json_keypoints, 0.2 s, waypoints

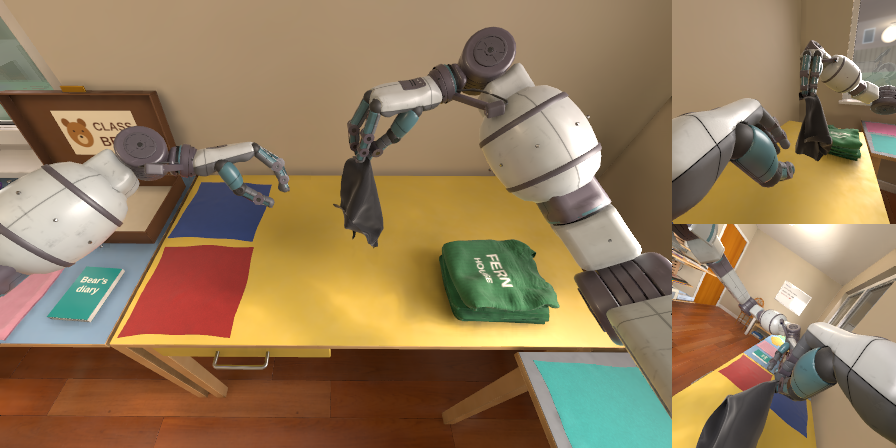R 678 -53 1106, -8 46 -88, -15 87 47, 0, tips 20 47 154, 30 62 155, 6 59 154. L 671 137 1008, -20 -64 -74, -64 66 -39, 24, tips 21 -36 153, 30 -80 154, 6 -80 154. Base. Head 0 48. Camera 203 0 1423, 67 0 -74, 0 -100 0
{"right": {"points": [687.8, -108.2, 1211.9, 679.9, -61.7, 1101.1, 677.0, -44.2, 1110.4], "thumb": [19.7, 46.6, 154.2], "index": [29.8, 61.7, 154.6], "middle": [6.1, 59.2, 153.7]}, "left": {"points": [694.8, 214.2, 1097.1, 656.7, 152.0, 999.2, 685.3, 122.9, 1016.6], "thumb": [21.1, -35.6, 153.0], "index": [29.7, -80.4, 154.3], "middle": [5.7, -80.4, 154.1]}, "base": [0.0, 0.0, 0.000], "head": [0.002, 0.837]}

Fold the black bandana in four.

{"right": {"points": [686.8, -107.9, 1212.7, 679.3, -62.1, 1101.5, 676.2, -43.8, 1111.2], "thumb": [25.8, 84.7, 136.7], "index": [28.3, 37.6, 142.9], "middle": [7.0, 49.2, 148.1]}, "left": {"points": [714.7, 193.3, 1071.9, 664.9, 110.1, 997.4, 697.2, 84.8, 1018.4], "thumb": [20.9, -34.4, 153.2], "index": [29.5, -81.1, 154.5], "middle": [5.7, -81.2, 154.2]}, "base": [-0.3, 0.7, 0.000], "head": [0.004, 0.837]}
